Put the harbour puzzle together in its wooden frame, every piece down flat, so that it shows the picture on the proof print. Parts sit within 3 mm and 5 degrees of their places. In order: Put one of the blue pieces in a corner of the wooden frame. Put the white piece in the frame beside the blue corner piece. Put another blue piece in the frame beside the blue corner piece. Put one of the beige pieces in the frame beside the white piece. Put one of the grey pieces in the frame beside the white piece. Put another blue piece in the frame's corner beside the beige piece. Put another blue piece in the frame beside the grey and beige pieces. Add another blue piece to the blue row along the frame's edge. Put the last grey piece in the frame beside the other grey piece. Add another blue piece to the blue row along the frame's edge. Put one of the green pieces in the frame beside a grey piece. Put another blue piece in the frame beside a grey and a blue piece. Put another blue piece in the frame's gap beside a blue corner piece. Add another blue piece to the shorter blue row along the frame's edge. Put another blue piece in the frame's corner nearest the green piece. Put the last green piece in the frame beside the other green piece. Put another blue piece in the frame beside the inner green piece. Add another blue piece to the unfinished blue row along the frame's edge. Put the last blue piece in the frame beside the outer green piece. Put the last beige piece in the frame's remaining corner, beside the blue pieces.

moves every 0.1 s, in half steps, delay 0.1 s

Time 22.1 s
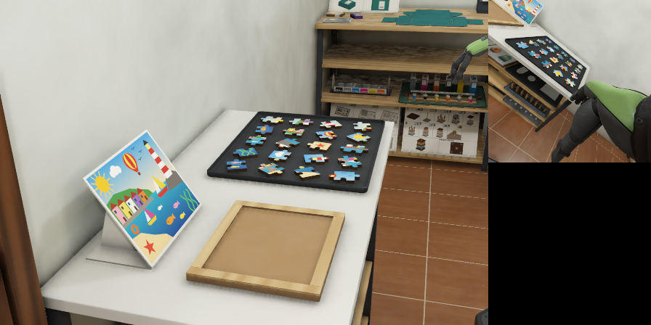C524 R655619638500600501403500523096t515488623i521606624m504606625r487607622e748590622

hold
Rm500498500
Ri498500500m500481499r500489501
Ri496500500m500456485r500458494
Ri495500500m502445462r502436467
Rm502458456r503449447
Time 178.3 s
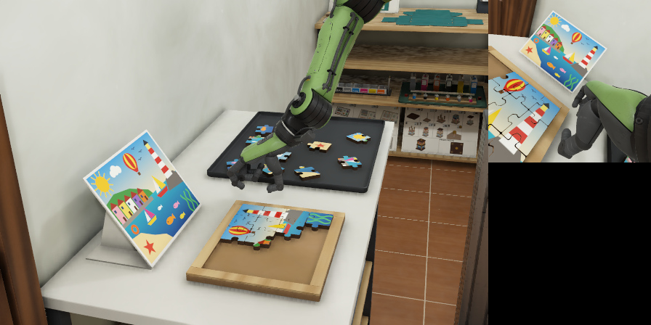C524 R501649544492600496401493511031t516515607i516578608m506544574r490540566e560548586

R519502586504496491500
R520504567504498491500
R515504543
R508502518
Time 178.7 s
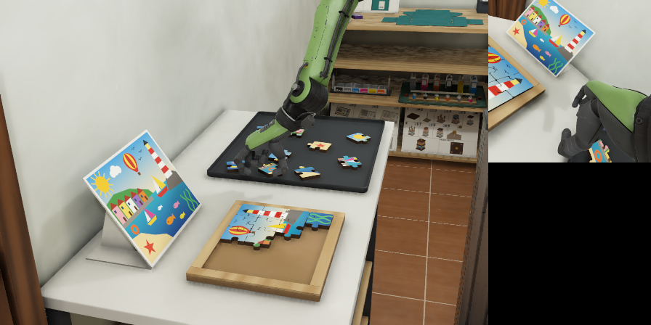C524 R505650561499600499400499509031t516515607i516578608m506544574r490540566e559541591

hold
hold
hold
B500500496
B500500483
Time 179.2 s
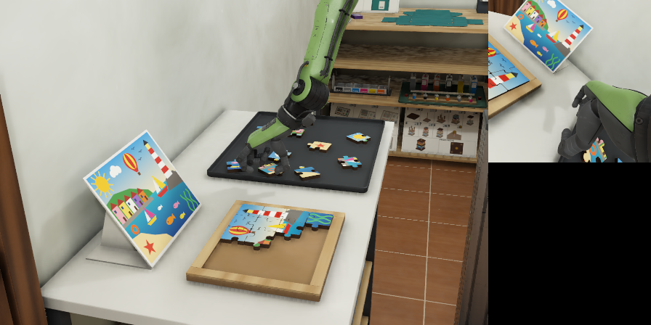C524 R506650562500600499400500509031t516515607i516578608m506544574r490540566e559541591

R501500503 B500500465
R500500504500500500500 B500500449
B500500440
R501500503 B500500437
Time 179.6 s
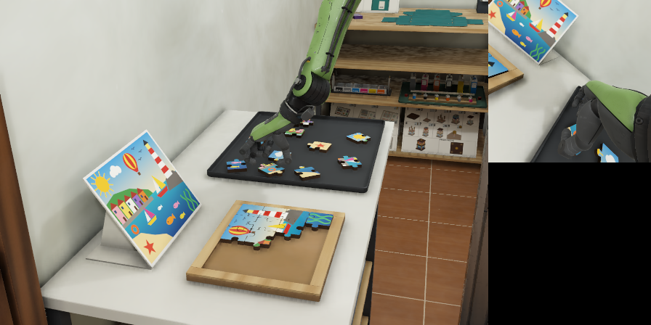C524 R509650581500600500402500521031t516515607i516578608m506544574r490540566e567541605

B500500441
B500500451
R499498497 B500500466
B500500484
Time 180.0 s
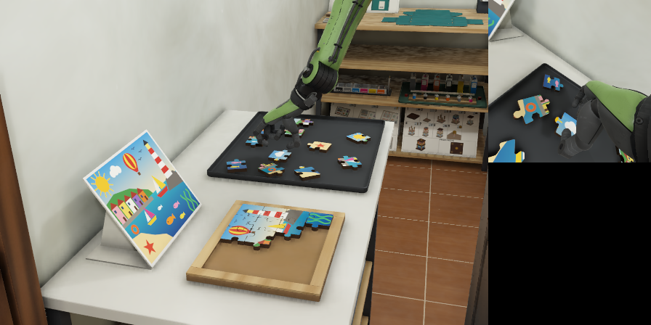C524 R518650606500600499407500536031t516515607i516578608m506544574r490540566e577541619

R500500496
R500500496
hold
hold
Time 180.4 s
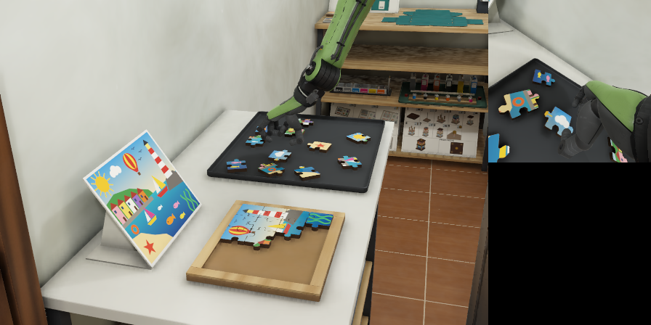C524 R518650608499600500407500538031t516515607i516578608m506544574r490540566e577541619

hold
R502516501t499498502i499502503
R502532501
R500534500
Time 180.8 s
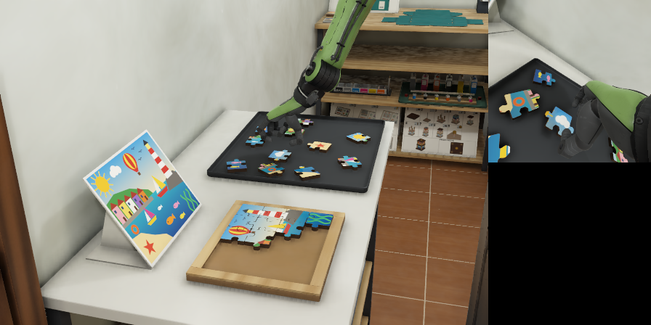C524 R518652608500600499407500538033t516514608i516579609m506544574r490540566e580545618

R500526500502500501500
R500516500
R500508500500500500500
R500504500
